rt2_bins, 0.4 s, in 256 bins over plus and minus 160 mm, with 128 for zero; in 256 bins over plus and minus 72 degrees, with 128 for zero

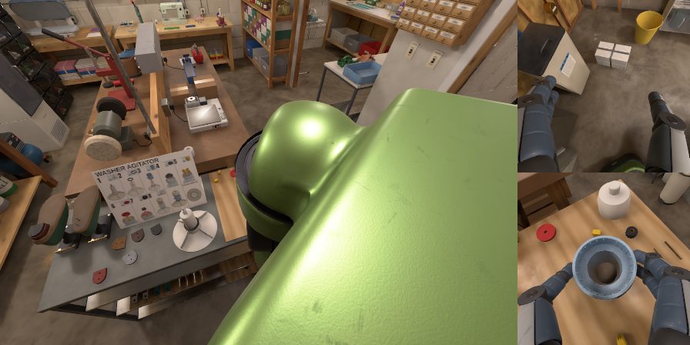R 300 -613 112, 19 -63 -75, -96 -29 0, 77, tips 0 -47 145, 12 47 147, -12 48 147. L 224 659 120, 24 63 -74, 83 -52 -18, 126, tips 0 75 145, 12 -74 147, -12 -74 147. Base. Head -66 50. Camera 63 -70 909, 26 -59 -76, -91 -41 0

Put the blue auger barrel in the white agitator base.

0 133 136 159 128 128 133 129 128 128 128 128 128 128 128 128 128 128 128 128 128 128 128 0 128 128 128 128 128 128 128 128 128 128 128 128 128 128
